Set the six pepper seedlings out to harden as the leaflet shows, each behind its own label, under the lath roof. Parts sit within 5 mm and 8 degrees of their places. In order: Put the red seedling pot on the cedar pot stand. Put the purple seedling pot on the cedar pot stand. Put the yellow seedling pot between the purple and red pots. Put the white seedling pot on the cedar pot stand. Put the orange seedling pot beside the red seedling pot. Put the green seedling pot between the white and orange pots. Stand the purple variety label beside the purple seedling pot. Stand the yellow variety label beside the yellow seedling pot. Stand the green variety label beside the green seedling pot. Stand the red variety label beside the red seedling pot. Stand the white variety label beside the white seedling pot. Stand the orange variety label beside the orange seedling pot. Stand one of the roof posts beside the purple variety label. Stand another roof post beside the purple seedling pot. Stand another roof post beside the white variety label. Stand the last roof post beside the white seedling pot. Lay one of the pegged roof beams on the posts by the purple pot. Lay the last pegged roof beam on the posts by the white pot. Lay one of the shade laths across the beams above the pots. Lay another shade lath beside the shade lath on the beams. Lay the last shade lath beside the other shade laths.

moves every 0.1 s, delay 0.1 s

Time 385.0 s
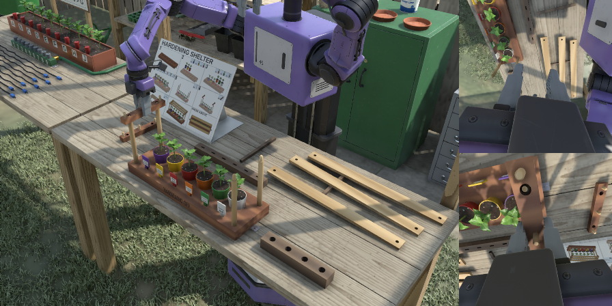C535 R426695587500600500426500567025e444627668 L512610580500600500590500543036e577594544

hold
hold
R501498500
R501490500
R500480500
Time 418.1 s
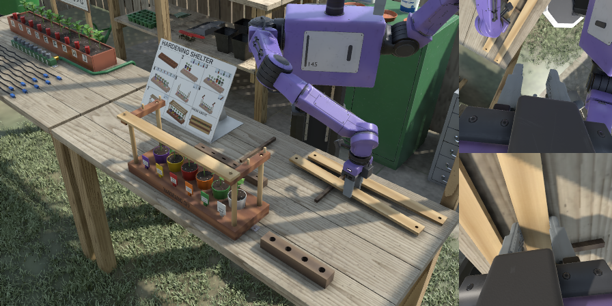C535 R596743543498600502430500429039e531655582 L605611585500600500528500596036e676594608

R449452515e441461507
R439455518500499500500e435462513
R433459520e432466520
R432461521500499500500e432469527
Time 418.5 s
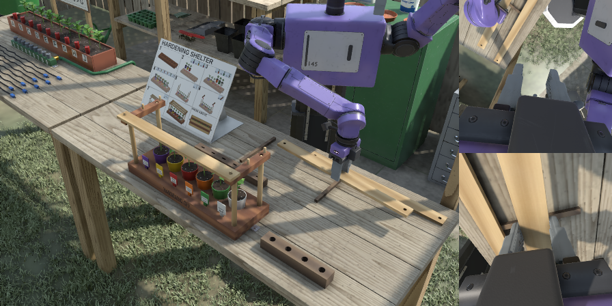C535 R583728547498600502430500429039e515643584 L605611585500600500528500596036e676594608

R432461520e434473533
R432462519e437478538
R431461517501499500500e440484542
R430462515e444487546
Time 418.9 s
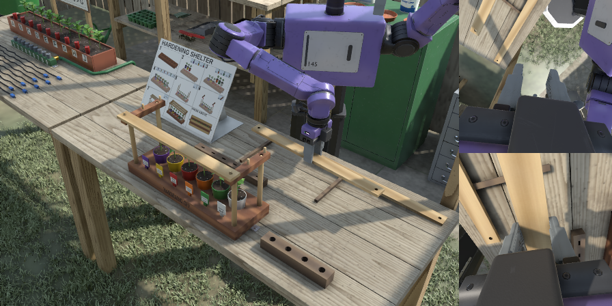C535 R561715553499600501430500428039e493634593 L605611585500600500528500596036e676594608

R429461512500499500500e448492549
R429462509500499500500
R429461505
R430461502500499500500
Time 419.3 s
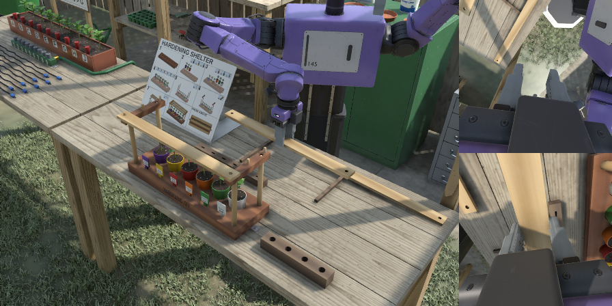C535 R538703557499600501431500427039e475631609 L605611585500600500528500596036e676594608

R429461498e473504542
R429462496500499500500e478506537
R429462492e483507530
R429462490500499500500
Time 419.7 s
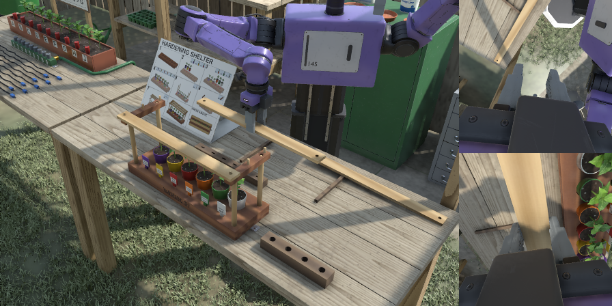C535 R515690556500600500432500427039e464631624 L605611585500600500528500596036e676594608

R428464488
R427468488
R426476487
R429487488499499500500
